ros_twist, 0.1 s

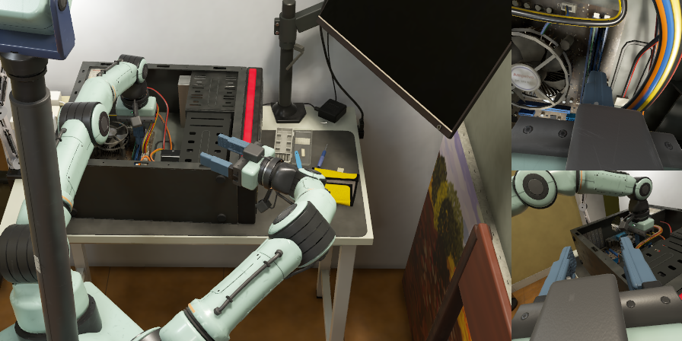R 424 173 283, -26 97 0, 97 26 0, 60. L 485 531 69, 4 3 -100, 68 -74 1, 0. Camera -447 -811 1411, 53 52 -67, 71 -71 1

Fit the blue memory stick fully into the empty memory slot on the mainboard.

right_twist: {linear: {x: 0.000, y: 0.000, z: 0.000}, angular: {x: 0.00, y: 0.00, z: 0.00}}
right_gripper: {position: 0.060}
left_twist: {linear: {x: 0.000, y: 0.003, z: 0.196}, angular: {x: 0.00, y: 0.00, z: 0.00}}
left_gripper: {position: 0.000}
